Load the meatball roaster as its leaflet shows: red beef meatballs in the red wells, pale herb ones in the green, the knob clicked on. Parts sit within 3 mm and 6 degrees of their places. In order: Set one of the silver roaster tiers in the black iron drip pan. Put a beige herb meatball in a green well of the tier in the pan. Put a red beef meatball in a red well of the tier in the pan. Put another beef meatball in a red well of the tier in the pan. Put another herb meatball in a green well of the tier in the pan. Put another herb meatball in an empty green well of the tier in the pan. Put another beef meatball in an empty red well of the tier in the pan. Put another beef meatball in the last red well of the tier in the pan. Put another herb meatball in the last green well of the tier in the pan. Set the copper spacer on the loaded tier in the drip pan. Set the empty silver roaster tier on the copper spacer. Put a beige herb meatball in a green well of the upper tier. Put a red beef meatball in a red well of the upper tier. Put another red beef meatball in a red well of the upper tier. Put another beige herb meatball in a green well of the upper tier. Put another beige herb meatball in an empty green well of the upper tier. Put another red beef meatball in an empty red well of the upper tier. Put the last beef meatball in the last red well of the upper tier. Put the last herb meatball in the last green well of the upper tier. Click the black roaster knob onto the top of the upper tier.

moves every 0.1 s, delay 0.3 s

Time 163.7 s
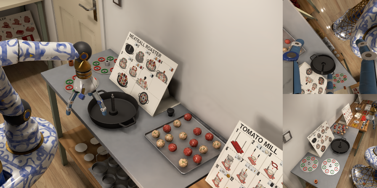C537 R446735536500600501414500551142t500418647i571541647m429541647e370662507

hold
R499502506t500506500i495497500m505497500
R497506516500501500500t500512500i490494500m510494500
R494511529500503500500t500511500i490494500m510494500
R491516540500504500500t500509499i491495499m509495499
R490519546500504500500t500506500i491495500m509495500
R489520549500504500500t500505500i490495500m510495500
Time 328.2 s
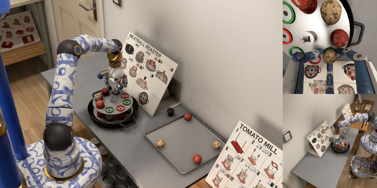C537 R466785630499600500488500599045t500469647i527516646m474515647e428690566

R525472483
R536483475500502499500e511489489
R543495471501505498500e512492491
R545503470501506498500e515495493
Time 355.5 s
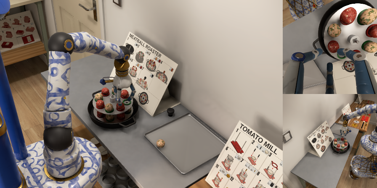C537 R478773594499600501528499596046t500469647i526516646m473515647e426672546

R536519466500490500500e523506503
R536519466500490500500
R536518466500491499500
R536518466500491499500
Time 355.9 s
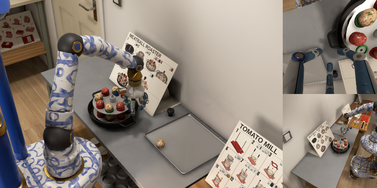C537 R494779580499600501513500599046t500469647i526516646m473515647e435671544

R535518466500491499500
R535518467501491499500
R531516471501492500500
R525512476500494500500e522511498
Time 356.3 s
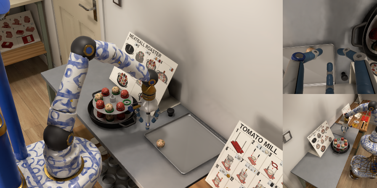C537 R509787565499600500499500600046t500469647i526516646m473515647e447675544

R516508484500496499500e512507500
R508504492
R504501496500499499500
hold
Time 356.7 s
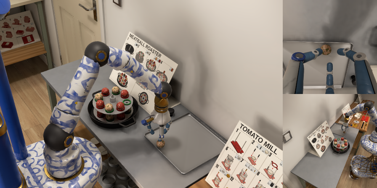C537 R521793554498600500488499599046t500469647i526516646m473515647e459679542

hold
R500501500
R501509499
R501517499
R501521499
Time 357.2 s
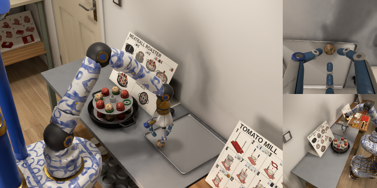C537 R523794552499600501487499599046t500469647i526516646m473515647e461680542

R500521499t500503500i498498500m503499500
R500516499t500505500i496497500m505498500
R500510500t500505500
R500504500t500505500i496498500m504497500
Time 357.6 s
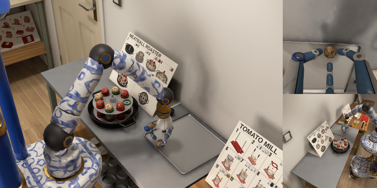C537 R523800552499600500487500599046t500469647i526516646m473515647e463683544

Rt500502500i498499500m501499500
Rt500504498i495497498m505497498
Rt500507497i491494496m510494496
R500499500t500510496i488493494m513493494
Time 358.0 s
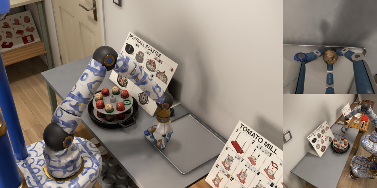C537 R523805552499600500487500599037t500474647i523513647m478513647e466685544

R499490502i488493495m512493495
R496479506t500506498i492496497m507496497
R487473517
R479472529
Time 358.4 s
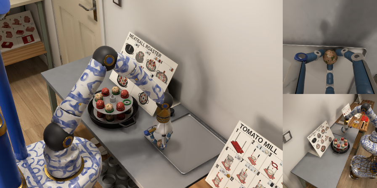C537 R523805552499600500487500599034t500475646i522513646m479513646e466685544

R473475537t500506498i491495497m508495497e470489508
R471478539t500507497i490494496m510495496e470492510
R470480541t500509497i489493495m511494495
R470481542
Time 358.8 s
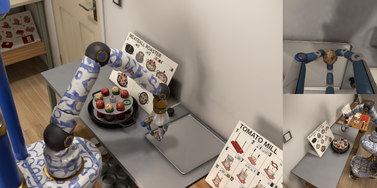C537 R518795559500600501487499599033t500475646i522513646m479512646e458680544

R470483542t500508497
R470483542499500501500
R470483541
R471483541500500500500e480501508
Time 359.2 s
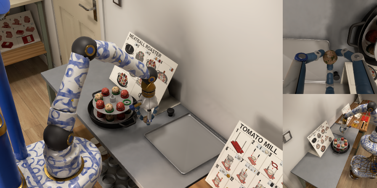C537 R506786576500600501487499599033t500476646i522512646m479512646e446676547

R473484538e482502509
R475486534e486503508
R480489528
R484490523
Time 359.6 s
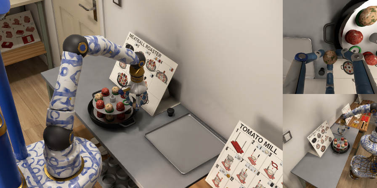C537 R493779593500600500487500599033t500476646i522512646m480512646e437676550

R488493517
R491495511
R496499506
R499502502
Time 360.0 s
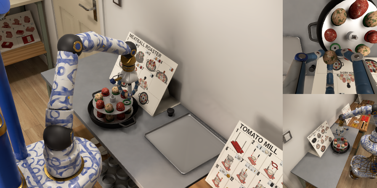C537 R484773606500600500487500599033t500476646i522512646m480512646e432677553

R500503500
R500502500
R500501500
R500501500
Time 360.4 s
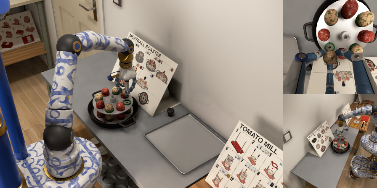C537 R481773609499600500487500599033t500476646i522512646m480512646e431678554

hold
hold
hold
R501511500
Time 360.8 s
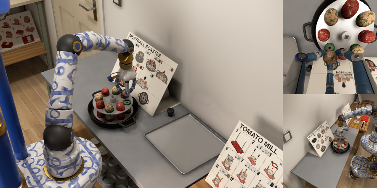C537 R481774609499600501487499599033t500476646i522512646m480512646e431678554

R502521500
R502525500
R501523500t500506497i491495496m507496497
R500516500t500502499i497498499m503498499
R500509500t500499500i501500500m499500500
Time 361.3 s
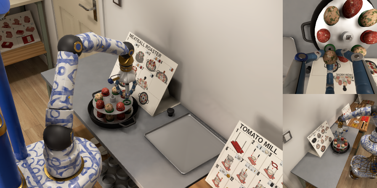C537 R481777609499600501487499599033t500476646i522512646m480512646e432680555

Rt500499500i501501500m499501500
Rt500498500i501501500m499501500
Rt500498500i502501500m498501500
Rt500497500i503502500m497502500
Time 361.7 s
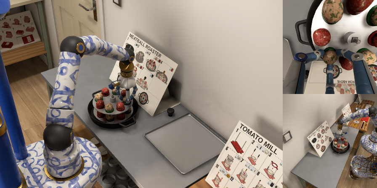C537 R482785609499600500487500599035t500474646i523513646m479512646e433682558

Ri502501500m498501500
Rt500498500m498501500
Ri501501500m498501500
Rt500499500
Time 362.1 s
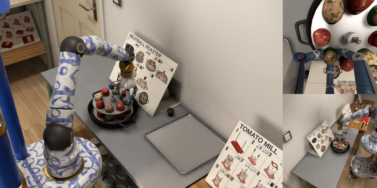C537 R482786609499600501487499599040t500472646i525514646m476514646e433682558

hold
hold
R500489499t500498500i502501500m498501500
R502479498e496494494
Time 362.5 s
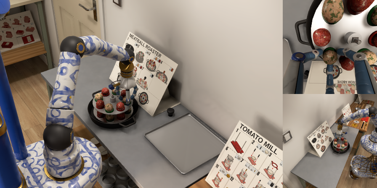C537 R482785609499600501487499599044t500470646i526515646m474515646e433682558

R510472493
R521473488500498500500
R532484481501493500500
R539499477501487500500
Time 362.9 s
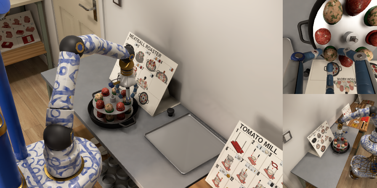C537 R482781609499600501487499599048t500468646i528516646m473516646e433681556

R542509476502486499500
R544513476502487499500
R545516479502487499500
R546517484502486499500e531516503
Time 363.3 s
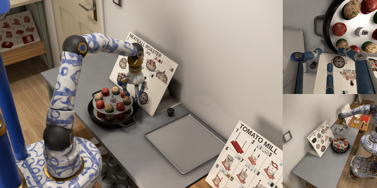C537 R492774603499600502480498598049t500468646i528516646m472517646e439678552

R547518495502487499500
R546517507502489499500
R542516521502491499500
R536514531502491498500
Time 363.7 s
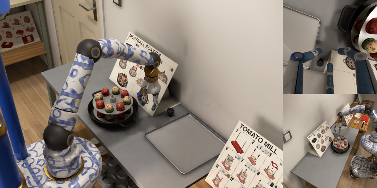C537 R513781594500600504458496591049t500468646i528516646m472517646e452683552

R528514533502493498500
R521515528502496499500
R512512518502498499500
R505509509
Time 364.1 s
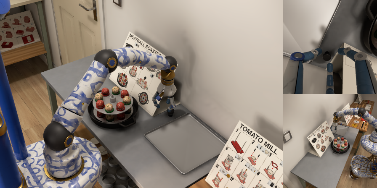C537 R531788601499600506445495583049t500468646i528516646m472516646e466698556

R501504504
hold
hold
R500500500
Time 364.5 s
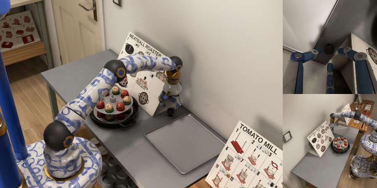C537 R537793609500600507441494580049t500468646i528516646m472517646e473710559

hold
hold
R500510499
R501520499
R501525499
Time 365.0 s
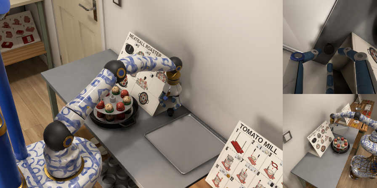C537 R537794610500600508441494581049t500468646i528516646m472517646e473710559

R500523499t500502500i498499500m502499500
R499518500i497498499m503498499
R500511500t500512496i484491494m515491494
R500505500t500502500i498499500m502499500
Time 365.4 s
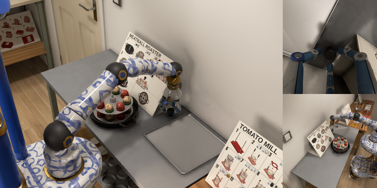C537 R537802609500600508441494581049t500468646i528516646m472516646e474713559

Rt500508498i490494497m510494497
Rt500509497i490494496m510494496
Rt500498501i502501502m498501502
Rt500499501i501501502m499501502
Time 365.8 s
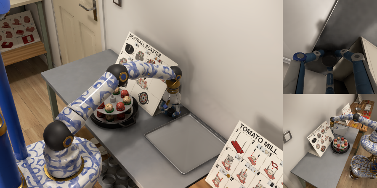C537 R537806609500600508441494581030t500475644i519511643m481511643e475715560

Rt500510496i488493494m512493494
Rt500524488i471484481m528483481
Rt500525487i471483478m529483478
Rt500522488i474485480m526485480
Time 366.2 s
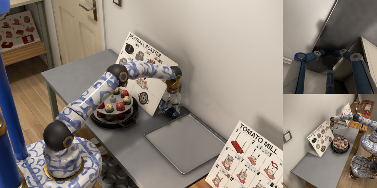C537 R537806609500600508441494581027t500477645i518510645m482511645e475715560

Ri475484481m526485481
hold
Ri476484481
R500498500
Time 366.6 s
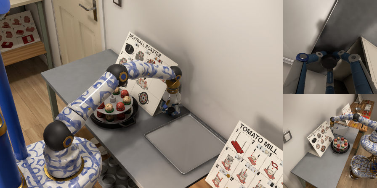C537 R537806609500600508441494581016t500482643i512508642m487508642e475715560

R499489499
R496478497e492485500
R484472488499501500500
R471471479
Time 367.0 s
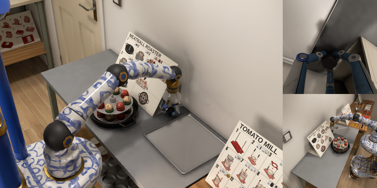C537 R537805609500600508441494581016t500482643i513508643m487508643e475715560

R461474473499502501500
R457478472498503501500
R453479478498503501500
R451478486498503501500e462465489
